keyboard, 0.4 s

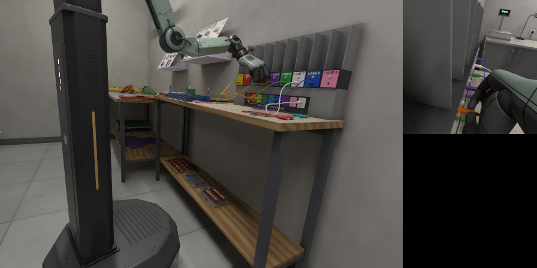R 311 -48 1052, 42 89 18, 39 0 -92, 0, tips 20 43 128, 24 66 132, 8 54 76, -13 51 67. Base. Camera 934, 2 23 97, 100 -7 0

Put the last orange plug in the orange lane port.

> a14 r7 s8 thumb -6 -25 16 index -6 24 19
